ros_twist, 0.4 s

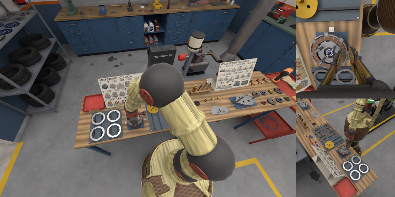R 381 218 80, 0 0 -100, -100 0 0, 25. Base. Camera 46 181 925, 55 -11 -83, -20 -98 0

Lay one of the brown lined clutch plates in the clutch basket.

twist: {linear: {x: 0.000, y: 0.000, z: 0.000}, angular: {x: 0.00, y: 0.00, z: 0.00}}
gripper: {position: 0.040}
cmd_vel: {linear: {x: 0.000, y: 0.000}, angular: {z: 0.000}}
